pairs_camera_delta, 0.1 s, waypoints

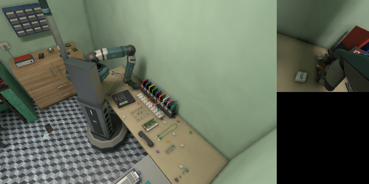R -22 -35 1759, -2 56 83, 99 -10 8, 0, tips 18 35 105, 19 55 108, 6 44 63. Base. Camera 1249, 1 -69 -73

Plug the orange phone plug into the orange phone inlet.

position x=-3 y=-1 z=+3 rotation rx=+6.8 ry=+5.1 rz=+6.9 grip=-1 thumb thumb_x=+1 thumb_y=+13 thumb_z=-7 index index_x=+3 index_y=-17 index_z=-11 middle middle_x=+0 middle_y=+0 middle_z=+0 | base forward=+0 left=+0 turn_left=+0.0
